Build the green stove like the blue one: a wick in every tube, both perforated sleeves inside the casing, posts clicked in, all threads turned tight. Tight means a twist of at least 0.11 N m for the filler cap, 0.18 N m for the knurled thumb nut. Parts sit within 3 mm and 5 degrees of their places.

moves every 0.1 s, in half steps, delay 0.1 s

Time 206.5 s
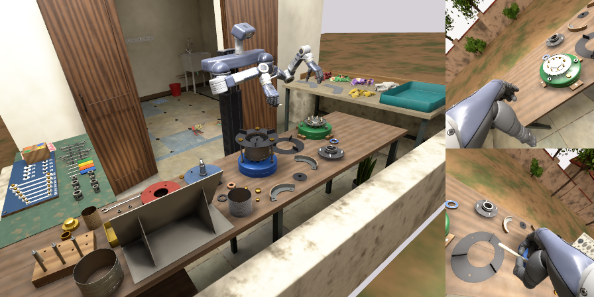C527 R567625620500600500535500406000t517537606i519554607m507545565r490542557l479541552e486583613 L659617721500600500448500585080t515512623i517394624m504441608r487437614l474423609e629621794

Li498500500m502516466r503523453l505538452
Lm501504484l502511465
Ll500499484
Lr500500498
R510492503502496494500 L492490490495504503500t500492501i500508501r500500499l500500497
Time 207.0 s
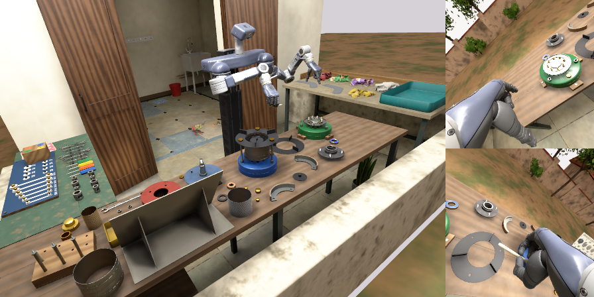C527 R567625620500600500535500406000t517537606i519554607m507545565r490542557l479541552e486583613 L659617721500600500448500585072t515512623i515394624m506456575r490460567l479461561e629621794

R531482508509492484500t501503499 L484472469486514507500t500488502i500511502
R555480512515486473500 L475456448477522510500t500487501i500513501
R574482518518480465500e507542496 L468446434469528515500t500488500i500513500
R584492520519478461500e509552496 L463446422464532517500t500490500i500511500
R586506521520478462500e511562497 L461452415462532519500t500489500i500511500
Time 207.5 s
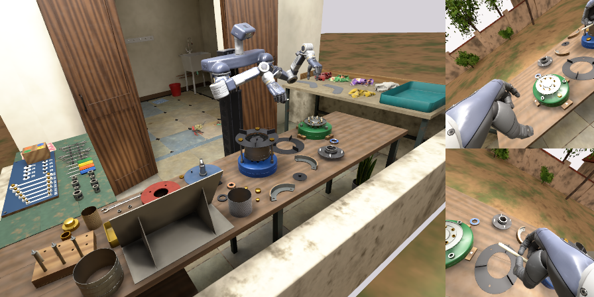C527 R585621624523596515549501413000t518537606i519554607m507545565r490542557l479541552e488591612 L652606705487597479466516593043t515494625i515415625m506456575r490460566l478461560e635621785

R574514518518482465500 L459464413462532519500t500489500i500512500e518528441
R558516514514486471500e507562504 L458476410462532519500t500491500i500512500e506536438
R537514510510490480500 L456488408462532517500t500491500i500511500e500544432
R513510506505494491500 L455502405464532517500t500491500i500505500e495554426
R501502502501498496500 L455504403464532517500t500496499i500507499r500500499e490552423
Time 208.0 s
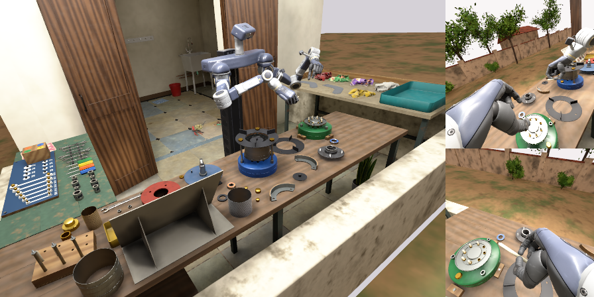C527 R599625628540587529559500419000t518537606i519554607m507545565r490542557l479541552e490604613 L640600679461581456489544589020t515479625i515431626m506456574r490460566l478461560e638632767

L455508403462530517500t502476493i504526491m500500497r500500497l501499498e483550423
L457512404462530517500t500496499i500504499m500500499r499500500l501500500
L457516404464530517500t502480494i502515494m500500498r500500499l500500499
L456518410469528516500t499509503i497486504m500500502r500500501l500500501
L455522420474522512500r500500501
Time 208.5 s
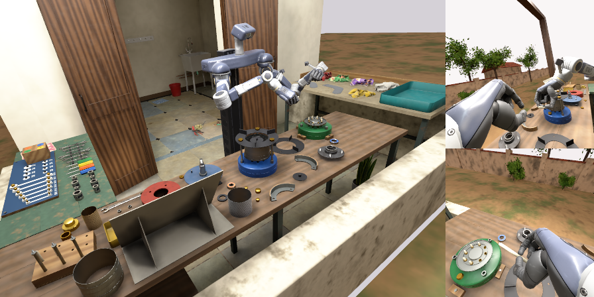C527 R599625628541586529559499419000t518537606i519554607m507545565r490542557l479541552e490604613 L628603652435556448504570571000t516462621i517446622m506456573r490460565l479461559e632643746

L454526438481514507500
L454528457e479518478
L454528469e483516493
L459526475
L470520482
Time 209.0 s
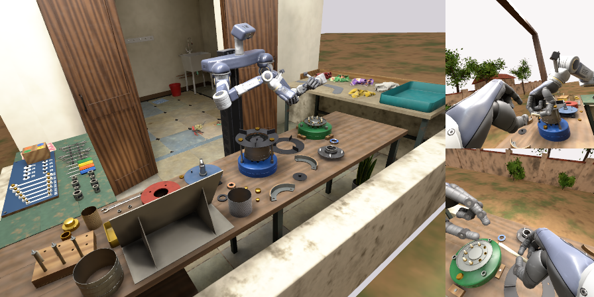C527 R599625628541586529559499419000t518537606i519554607m507545565r490542557l479541552e490604613 L616611640430550448506576565014t515474624i515434625m506456575r490460566l479461559e626648739

R498498499 L484510491
L494502498
hold
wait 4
L499498504
hold
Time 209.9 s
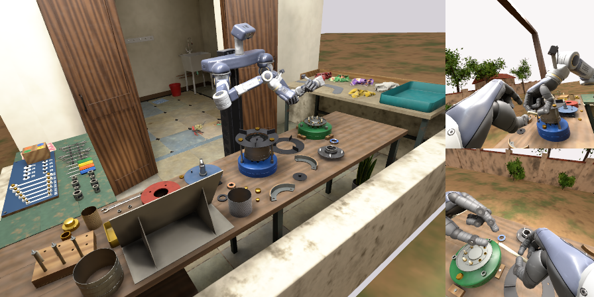C527 R599625628541586529559499419000t518537606i519554607m507545565r490542557l479541552e490604613 L614612638431550448506575565014t515474624i515433625m506456575r490460566l479461559e625649738

hold
L499500502
hold
L492504498499500502500
L483510493497498505500
L476516489495498505500
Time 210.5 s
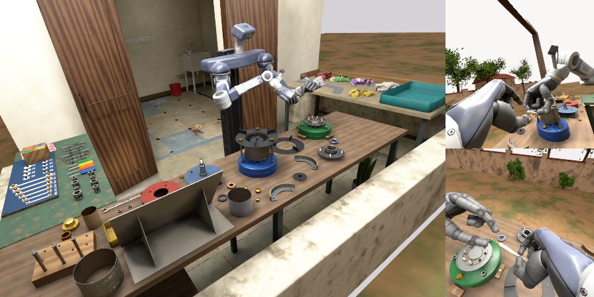C527 R599625628541586529559499419000t518537606i519554607m507545565r490542557l479541552e490604613 L613613638430548447504576565014t515474624i515433625m506456575r490460566l479461559e624650738

L476516488495498503500
L476514488497500503500
L480512489
L486508492
L493504496
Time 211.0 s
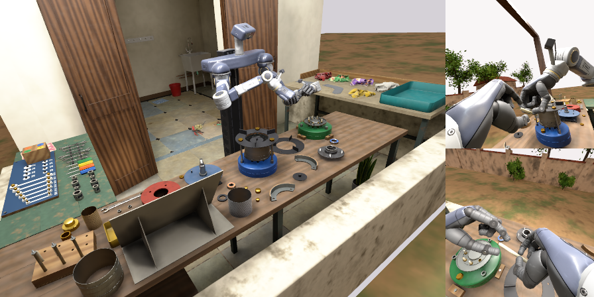C527 R599625628541586529559499419000t518537606i519554607m507545565r490542557l479541552e490604613 L608617634429545446502578563014t515474624i515433625m506456575r490460566l479461559e619653737

L496500501
hold
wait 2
Lt500494500i500504500
hold
Lt500495500i500505500
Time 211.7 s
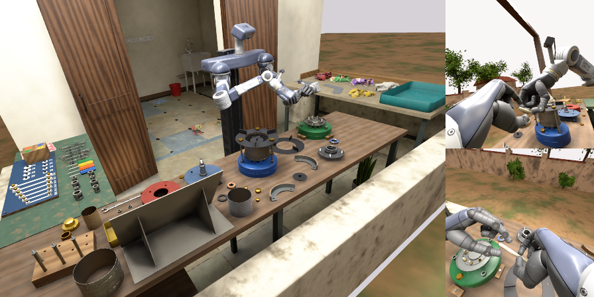C527 R599625628541586529559499419000t518537606i519554607m507545565r490542557l479541552e490604613 L607617634429545446502578563010t515471625i515435625m506456575r490460566l479461559e619654737

Lt500495500i501505500
Lt500496500i501505500
Lt500495500i501505500
Lt500495500i500505500
Lt500495500i500505500
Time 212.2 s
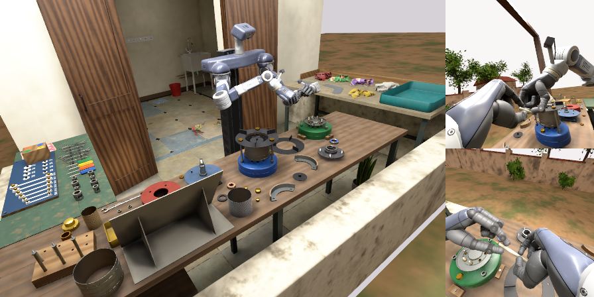C527 R599625628541586529559499419000t518537606i519554607m507545565r490542557l479541552e490604613 L608617634429545446502578563000t515464625i516443626m506456575r490460566l479461559e619654737

Lt500499499i500502499
Lt500495498i501506498m500500498r500500498l500500499
Lt500494498m500500497r500500497l500500497
Lt501493498m500500497r500500497
Lm500500497r500500497l501499497
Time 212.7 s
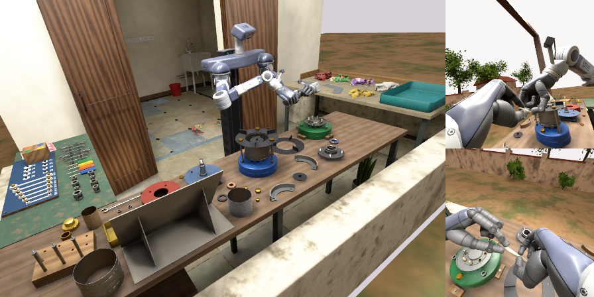C527 R599625628541586529559499419000t518537606i519554607m507545565r490542557l479541552e490604613 L607617634429545446502578563000t515462624i516445626m506456572r490460564l478461557e619654737

Li501506498m500500497r500500497
Lt500494498m500500497l500499498
Rt500502500i500498499 Lt500496499i501504499m500500497r500499498
Rt500499500i500499500
Rt500498500i500502500 Lr500499500
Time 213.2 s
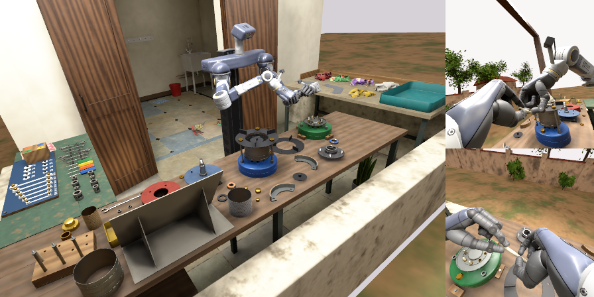C527 R599625628541586529559499419000t518537607i519554607m507545565r490542557l479541552e490604613 L607617634429545446502578563000t515462624i516444626m506456568r490459560l478459554e619654737

Rt500497500i500503500 Lm500500501
Rt500496500i500504500
Rt500491501i499511500m500499504r500500502l500499502
Rt500494501m500500506r500497503l500500503
Rt500496500i499507500m500500506r500499506l500499503
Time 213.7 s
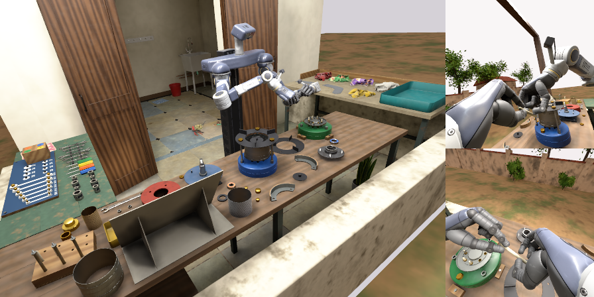C527 R599625628541586529559499419009t517529607i519562607m507544567r490542558l478541553e490604613 L608617634429545446502578563000t515462624i517444626m506456568r490459560l478459554e619654737

Ri499502500m500500505r500500504
Rt500500499r500500502l500500502
Rm500500502r500500502l500500502
hold
Rm500500501r500500502l500500502
Rr500500502
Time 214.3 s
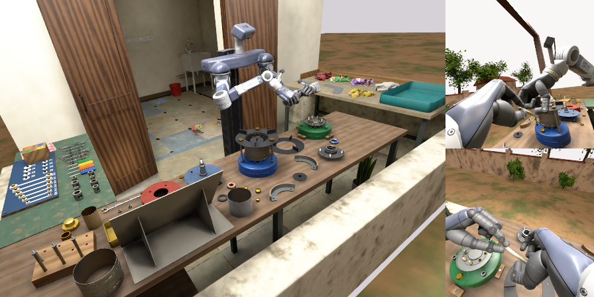C527 R599625628541586529559499419013t518528606i517566607m507544574r490540565l478540559e490604613 L608617634429545446502578563000t515462624i517444626m506456568r490459560l478459554e619654737

hold
Rl501499501
hold
R499498502
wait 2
Lt502496499i500505498
hold
R498498501
R489488495
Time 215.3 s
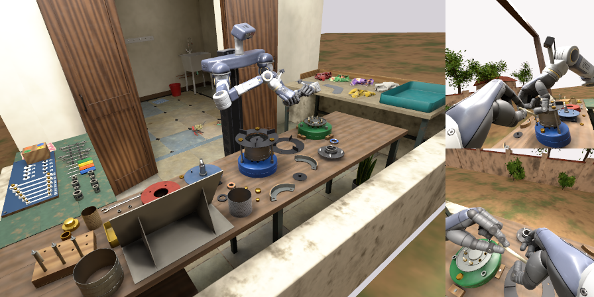C527 R599625628541586529559499419013t518528606i517566607m507544574r490540566l479539560e490604613 L608617634429545446502578563000t516462625i516445625m506456568r490459560l478459554e619654737

R476476488
R469470484
R470472482 L501498502
R472474482 L513490512
R477476486 L527482522
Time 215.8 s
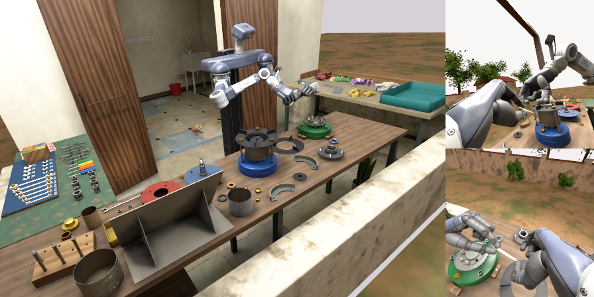C527 R593619623541586529559499419013t518528606i517566607m507544574r490540566l479539560e483602613 L608617634429545446502578563000t516462625i516445625m506456568r490459560l478459554e620653738

R485484494 L531478525t500495499i501504499
R494494498 L529480524
L518488517
hold
hold
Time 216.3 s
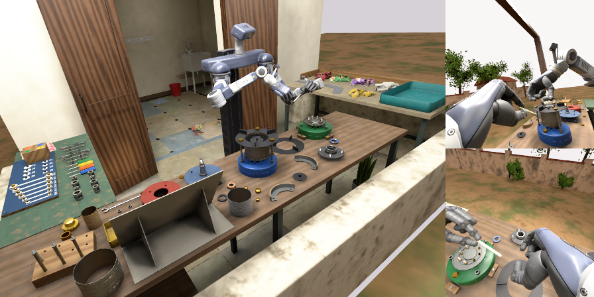C527 R591616622541586529559499419013t518528606i517566607m507544574r490540566l479539560e482602613 L615613639429545446502578563000t516462625i517444626m506456568r490459560l478459554e622652739

L498498501
L498498501
hold
R494498500e496492501 L498496501e505494503
R472492497497500503500 L498474501e515486500
R447486490494498507500 L499452502e523478492
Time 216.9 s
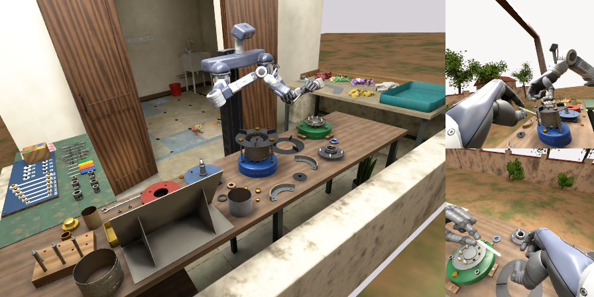C527 R588616621540587528559499419013t518528606i517566607m507544574r490540566l479539560e480600613 L615611639429545446502578563000t516462625i517444626m506456568r490459560l478459554e624650739

R424480484494498509500 L498440501e528474489
R410478482491498510500 L499442502501500498500
R402478480491498512500 L514470504507500488500
R402482480491498512500e429492527 L532504502515500475500
R404486481493496512500e430492531 L555532504523500467500
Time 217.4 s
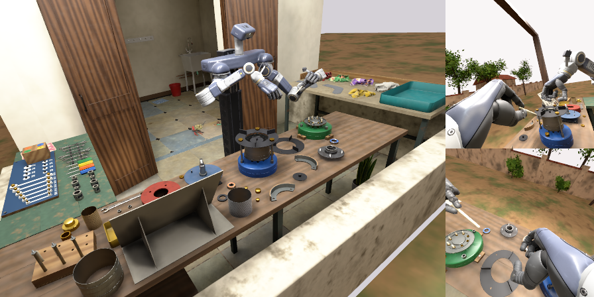C527 R564611615531592522561498420013t518528606i517566607m507544574r490540566l479539560e461598618 L618602639434555449509573567000t516462625i517444626m506456568r490459560l478459554e632641737

R402490480492496514500 L567542505527502460500
R402492480490498514500 L576536504530502456500
R402496480491498512500 L576528504531502454500
R401500482491496512500e440512546 L559548503529502454500e533430494
R400502480491496512500e441514551 L541572501529502454500
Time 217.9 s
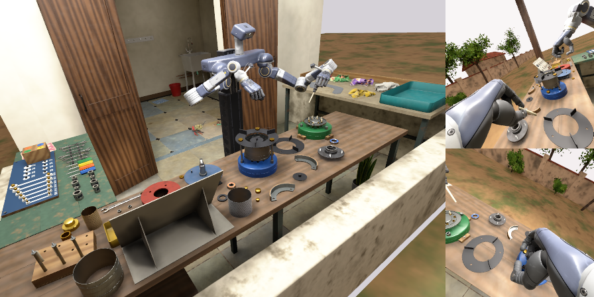C527 R537609609520597514563499422013t518528606i517566607m507544574r490540566l479539560e443601629 L638615640462587470534544583000t516462625i517444626m506456568r490459560l478459554e643622736

R402504480491498512500e449516551 L531588500530502456500t500495498i501506498m500500499
R404510481493498512500e456522550 L525588500528502458500t500494498i501507498r500500499
R404516481492498514500e456522555 L518576501522500464500
R404522481490498514500e462526556 L513556499517500474500i500506498m500500499
R406524481491496512500e469530556 L506530500510500484500
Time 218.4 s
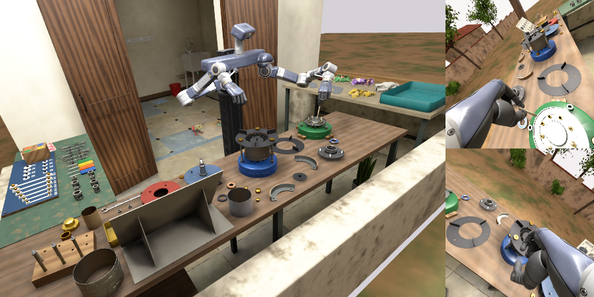C527 R510613603508600506565499424013t518528606i517566607m507544574r490540566l479539560e430607645 L646636641494600493545509589000t515462624i516445626m506456567r490459560l478459554e645617734

R411526483491496512500e476530552 L501510502
R427522487493498511500e480522544 Lt500495499
R446516492494500509500 Lm500500501
R470508496 L499500502i501505498r500500501
R490502499 Lt501494498
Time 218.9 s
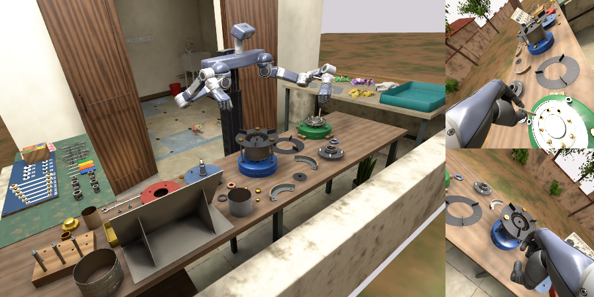C527 R493618599501600500566500425013t518528606i517566607m507544574r490540566l479539560e425613656 L647638641497600495545506589000t515462625i516445625m506456568r490459560l478459554e645617734

hold
hold
hold
hold
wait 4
L501516504
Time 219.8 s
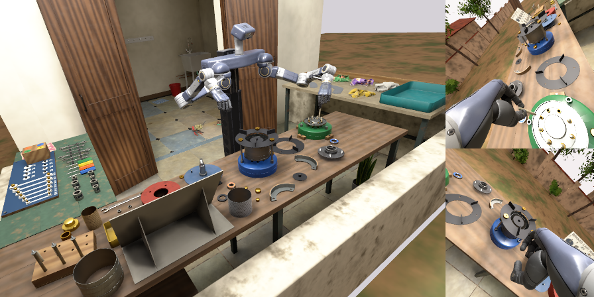C527 R493619599500600500566500425013t518528606i517566607m507544574r490540566l479539560e425613656 L647638641497600494545506589000t515462625i516445625m506456568r490459560l478459554e645617734

L501532504
R501498504 L501536504
L501530504
L499524504
L499520504
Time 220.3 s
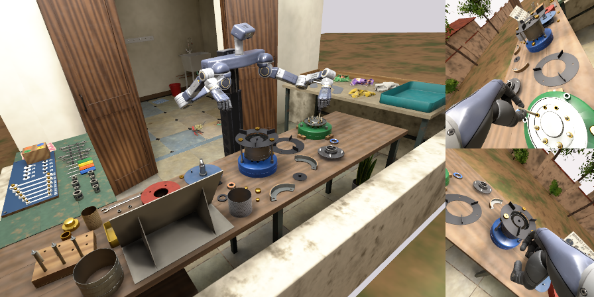C527 R493618599500600500566500425013t518528606i517566607m507544574r490540566l479539560e425613656 L647646642497600494545506589000t515462625i516445625m506456568r490459560l478459554e643622736

L499512502
L499506502
hold
hold
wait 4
L498516499
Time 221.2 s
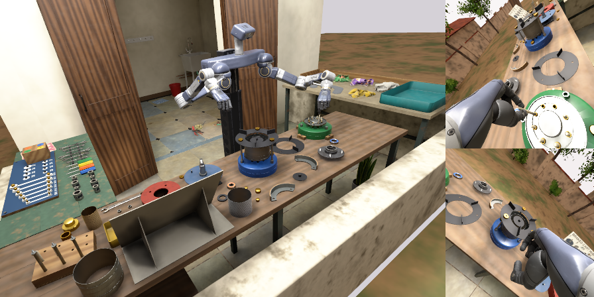C527 R493618599500600500566500425013t518528606i517566607m507544574r490540566l479539560e425613656 L647648642497600494545506589000t515462625i516445625m506456568r490459560l478459554e643623736

L496536499
L496548499
L496548499
L498548501
L499544502e493514504
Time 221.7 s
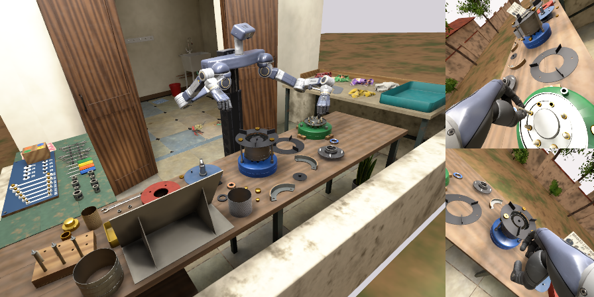C527 R493618599500600500566500425013t518528606i517566607m507544574r490540566l479539560e425613656 L646658641497600494545506589000t516462625i516445625m506456568r490459560l478459554e640629736

L501526502
L501508502
R499500502
L500500500
hold
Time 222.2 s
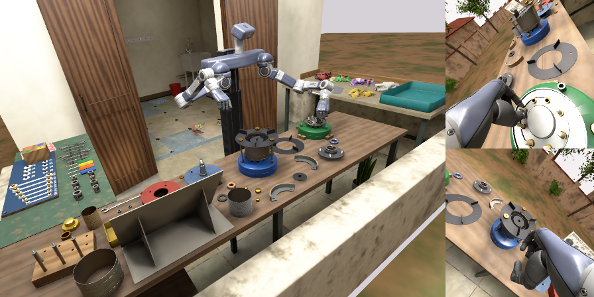C527 R493619599500600500566500425013t518528606i517566607m507544574r490540566l479539560e425613656 L646663641497600494545506589000t516462625i516445625m506456568r490459560l478459554e640630737

hold
Lt500495499i500504499
Lt500498500i500501500
Lt500501500i500499500
Lt500502500i500498500
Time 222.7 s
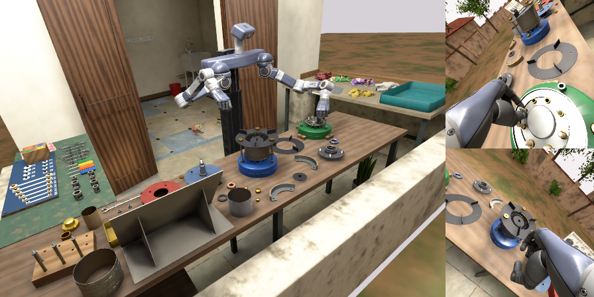C527 R493619599500600500566500425013t518528606i517566607m507544574r490540566l479539560e425613656 L646663641497600494545506589000t516463625i516444626m506456568r490459560l478459554e640630737

Lt500503500i500497500
Lt500504500i500496500
Lt499506500i499494500m500500502r500500502l500500502
Lt499506499i499495500m500501504
Li499496500r500500503
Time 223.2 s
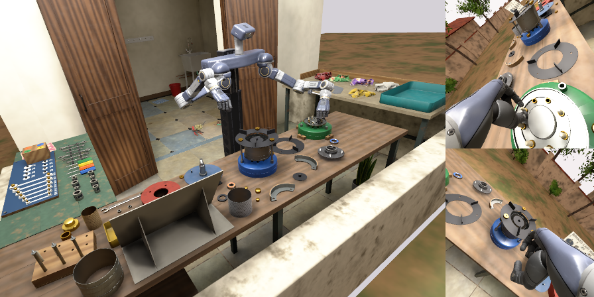C527 R493619599500600500566500425013t518528606i517566607m507544574r490540566l479539560e425613656 L646663641497600494545506589005t515468625i516439625m506456569r490459562l478459555e640630737

Lt500504500m500501503l500500502
Lt500504500m500500502r500500502
Lm500500502r500500502
Ll500500501
Lr500501501
Lt501502501r500501501
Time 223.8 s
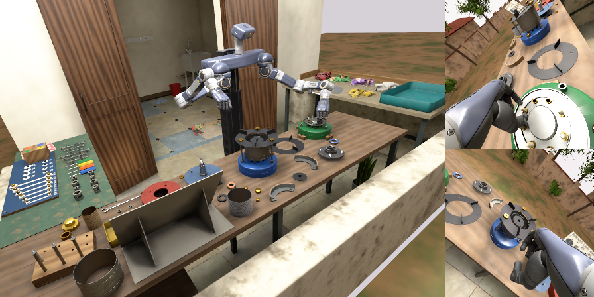C527 R493619599500600500566500425013t518528606i517566607m507544574r490540566l479539560e425613656 L646663641497600494545506589010t514471624i515436625m507457574r490460566l478460558e640630737

Ll501501501
hold
L499490504t501502501l501501501
L499476504
L501456511500496500500t501500501
L505438528501488498500t500498500
L508426548501480498500
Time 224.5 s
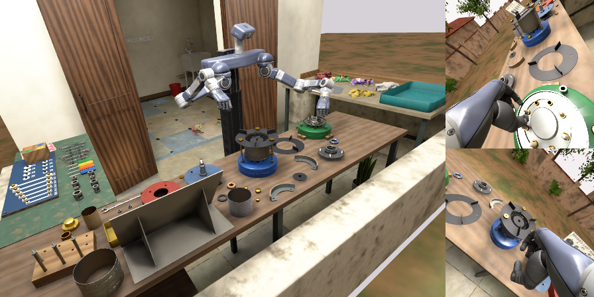C527 R493619599500600500566500425013t518528606i517566607m507544574r490540566l479539560e425613656 L646657642497600495543506590012t515473625i515436625m507457574r490460566l479461560e641628739

L508422562502474501500e515482554
L510424571502468501500e514480557
L510428577502468501500e511480561
L513436582504468501500
L514448589504466501500
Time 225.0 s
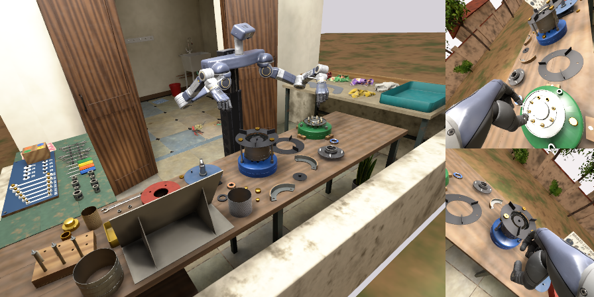C527 R493619599500600500566500425013t518528606i517566607m507544574r490540566l479539560e425613656 L649637660499600495517505598010t515471625i515436625m507457574r490460566l479461560e644623756

L514464597502464501500
L516478602502466501500
L516486604504468501500
L516488604504468501500e470506575
L516486604504468501500e468502572
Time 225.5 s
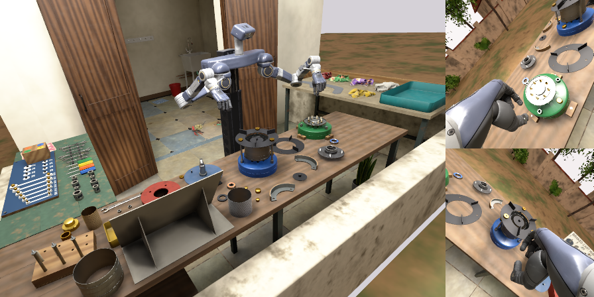C527 R493618599500600500566500425013t518528606i517566607m507544574r490540566l479539560e425613656 L653629687500600497485503599010t515471625i515436625m507457574r490460566l479461560e638625776

L514480601504468501500e468498566
L513470599502468501500
L514462595502468501500
L513464584504472501500
L509470567504478501500
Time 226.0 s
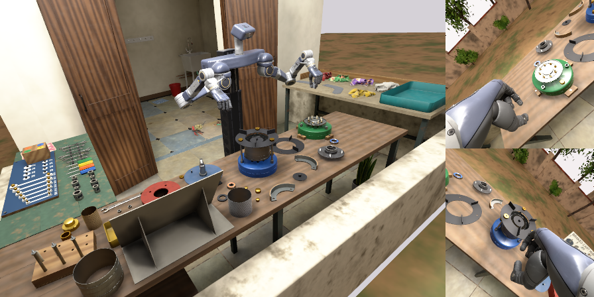C527 R493619599500600500566500425013t518528606i517566607m507544574r490540566l479539560e425613656 L657622713500600499455501589010t515471625i515436625m507457574r490460566l479461560e630624791

L505480543502486501500
L503490519
L500496506
hold
hold
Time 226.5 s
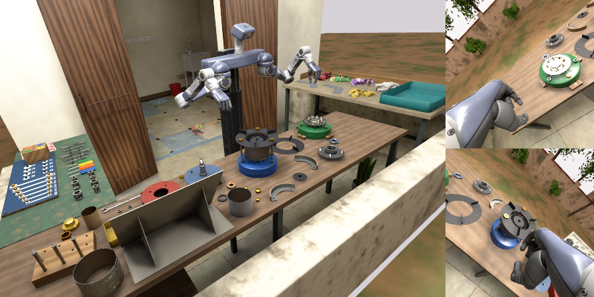C527 R493619599500600500566500425013t518528606i517566607m507544574r490540566l479539560e425613656 L659618721500600500448500585010t515471625i515436625m507457574r490460566l479461560e628622794

hold
B501497500
B502491499
B503484499
B504477499
B506471499
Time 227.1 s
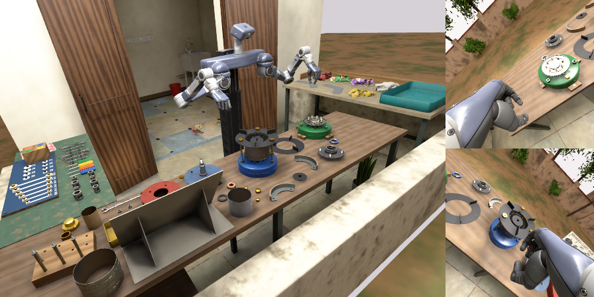C527 R490618596500600500566500425013t518528606i517566607m507544574r490540566l479539560e421613651 L656619718499600500448500586010t515471625i515436625m507457574r490460566l479461560e624622789

B507465498
B508460498
B509454497
B510449497
B511445497
